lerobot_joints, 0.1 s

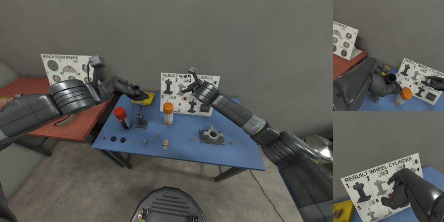R joints 69 24 -62 94 18 -69 115, 670 -40 207, 44 59 -68, 81 -59 0, 26, tips 15 18 124, 15 75 126, 6 43 74, -10 40 66, -22 39 59. L joints 73 67 -55 136 42 -69 121, 509 188 316, 44 -63 -64, -82 -57 0, 15, tips 15 -25 124, 15 -65 125, 6 -45 63, -10 -43 56, -22 -42 51. Torso joints 179. Base. Head 7 40. Camera 160 5 612, 63 9 -77, 12 -99 -2
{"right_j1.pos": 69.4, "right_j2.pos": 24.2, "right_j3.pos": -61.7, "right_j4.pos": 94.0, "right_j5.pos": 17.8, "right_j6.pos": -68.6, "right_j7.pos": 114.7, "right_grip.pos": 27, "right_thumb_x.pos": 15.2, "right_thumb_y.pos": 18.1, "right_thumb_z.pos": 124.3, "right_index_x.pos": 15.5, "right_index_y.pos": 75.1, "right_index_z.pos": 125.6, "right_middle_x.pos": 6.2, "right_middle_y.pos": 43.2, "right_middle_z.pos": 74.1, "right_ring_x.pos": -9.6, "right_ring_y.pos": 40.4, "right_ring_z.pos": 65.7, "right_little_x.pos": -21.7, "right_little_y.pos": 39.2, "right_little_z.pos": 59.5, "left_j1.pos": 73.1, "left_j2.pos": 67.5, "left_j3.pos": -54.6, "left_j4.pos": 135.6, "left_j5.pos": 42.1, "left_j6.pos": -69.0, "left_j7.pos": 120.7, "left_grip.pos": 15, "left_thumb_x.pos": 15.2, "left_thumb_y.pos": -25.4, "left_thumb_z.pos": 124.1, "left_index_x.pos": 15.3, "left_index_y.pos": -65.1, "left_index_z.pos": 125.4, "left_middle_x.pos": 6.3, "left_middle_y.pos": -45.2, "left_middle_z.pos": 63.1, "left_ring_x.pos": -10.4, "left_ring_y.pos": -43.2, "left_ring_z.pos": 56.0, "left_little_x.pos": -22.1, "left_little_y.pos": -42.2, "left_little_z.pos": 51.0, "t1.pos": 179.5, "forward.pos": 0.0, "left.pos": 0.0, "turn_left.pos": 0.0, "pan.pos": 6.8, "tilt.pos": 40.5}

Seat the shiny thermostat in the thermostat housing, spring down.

{"right_j1.pos": 69.5, "right_j2.pos": 24.0, "right_j3.pos": -61.8, "right_j4.pos": 93.9, "right_j5.pos": 17.6, "right_j6.pos": -68.8, "right_j7.pos": 114.7, "right_grip.pos": 27, "right_thumb_x.pos": 15.3, "right_thumb_y.pos": 17.4, "right_thumb_z.pos": 124.3, "right_index_x.pos": 15.5, "right_index_y.pos": 75.1, "right_index_z.pos": 125.6, "right_middle_x.pos": 6.2, "right_middle_y.pos": 43.3, "right_middle_z.pos": 74.2, "right_ring_x.pos": -9.7, "right_ring_y.pos": 40.3, "right_ring_z.pos": 65.1, "right_little_x.pos": -21.3, "right_little_y.pos": 39.3, "right_little_z.pos": 58.9, "left_j1.pos": 73.0, "left_j2.pos": 67.8, "left_j3.pos": -54.6, "left_j4.pos": 135.6, "left_j5.pos": 42.3, "left_j6.pos": -68.6, "left_j7.pos": 120.6, "left_grip.pos": 0, "left_thumb_x.pos": 18.1, "left_thumb_y.pos": -53.3, "left_thumb_z.pos": 114.2, "left_index_x.pos": 19.8, "left_index_y.pos": -38.6, "left_index_z.pos": 115.1, "left_middle_x.pos": 6.2, "left_middle_y.pos": -44.4, "left_middle_z.pos": 63.7, "left_ring_x.pos": -10.7, "left_ring_y.pos": -42.7, "left_ring_z.pos": 55.5, "left_little_x.pos": -21.7, "left_little_y.pos": -42.2, "left_little_z.pos": 51.0, "t1.pos": 179.5, "forward.pos": -0.1, "left.pos": -2.9, "turn_left.pos": 0.0, "pan.pos": 6.6, "tilt.pos": 40.5}
